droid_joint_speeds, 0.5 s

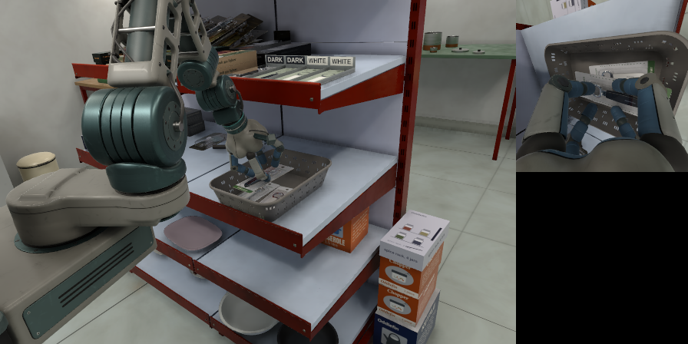R joints 70 -87 28 126 16 0 -106, 545 -122 115, 48 -14 -87, -40 85 -35, 47, tips 0 -29 155, 36 0 156, 0 37 157, -25 0 153. Torso joints 579. Camera -245 -553 511, 79 45 -41, 46 -88 -8

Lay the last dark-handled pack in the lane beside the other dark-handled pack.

[0.03, -0.14, -0.28, 0.18, 0.05, 0.12, 0.07, 0.80, 0.000, 0.000, 0.000, 0.000, 0.000, 0.000, 0.000, 0.000, 0.000, 0.000, 0.000, 0.000, 0.000]
